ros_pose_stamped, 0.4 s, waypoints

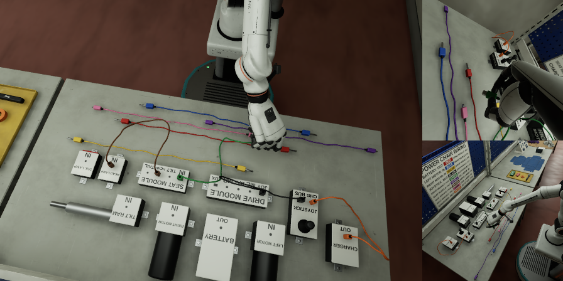R 597 163 936, 12 -13 -98, 68 73 -1, 3, tips 24 50 154, 26 84 156, 9 64 89, -14 60 80, -31 59 73. Base. Camera 968 47 1790, -37 -6 -93, -18 98 1
pose: {position: {x: 0.5968, y: 0.1627, z: 0.9360}, orientation: {x: 0.366, y: 0.926, z: -0.039, w: 0.081}}
gripper: {position: 0.0031}
thumb: {thumb_x: 0.0241, thumb_y: 0.0497, thumb_z: 0.1542}
index: {index_x: 0.0257, index_y: 0.0844, index_z: 0.1560}
middle: {middle_x: 0.0090, middle_y: 0.0638, middle_z: 0.0886}
ring: {ring_x: -0.0141, ring_y: 0.0603, ring_z: 0.0800}
little: {little_x: -0.0310, little_y: 0.0591, little_z: 0.0728}
base: {forward: 0.0000, left: 0.0000, turn_left: 0.000}

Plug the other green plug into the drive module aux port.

pose: {position: {x: 0.6616, y: 0.1163, z: 0.9590}, orientation: {x: 0.214, y: 0.938, z: -0.071, w: 0.261}}
gripper: {position: 0.0000}
thumb: {thumb_x: 0.0264, thumb_y: 0.0650, thumb_z: 0.1464}
index: {index_x: 0.0284, index_y: 0.0692, index_z: 0.1474}
middle: {middle_x: 0.0091, middle_y: 0.0639, middle_z: 0.0885}
ring: {ring_x: -0.0143, ring_y: 0.0607, ring_z: 0.0798}
little: {little_x: -0.0304, little_y: 0.0590, little_z: 0.0728}
base: {forward: 0.0000, left: 0.0002, turn_left: 0.000}
